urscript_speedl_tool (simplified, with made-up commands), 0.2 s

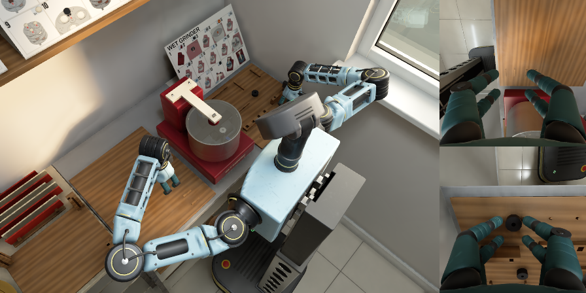R 328 1252 988, 0 100 0, -70 0 -72, 30, tips 19 -23 131, 19 23 131, -19 24 131, -19 -23 131. L -177 1042 495, 0 100 0, -72 0 70, 43, tips 19 30 131, 19 -29 131, -19 -29 131, -19 29 131. Base. Camera 1311, 1 85 52, 100 -1 0

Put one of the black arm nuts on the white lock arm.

right: speedl(in_tool([0.001, 0.002, 0.022, 0.00, 0.00, 0.00]), a=5)
right: rq_move(185)
right: set_thumb([0.000, 0.000, 0.000])
right: set_index([0.000, 0.000, 0.000])
right: set_middle([0.000, 0.000, 0.000])
right: set_ring([0.000, 0.000, 0.000])
left: speedl(in_tool([0.000, 0.000, 0.000, 0.00, 0.00, 0.00]), a=5)
left: rq_move(158)
left: set_thumb([0.000, 0.000, 0.000])
left: set_index([0.000, 0.000, 0.000])
left: set_middle([0.000, 0.000, 0.000])
left: set_ring([0.000, 0.000, 0.000])
set_base([0.000, 0.000, 0.00])
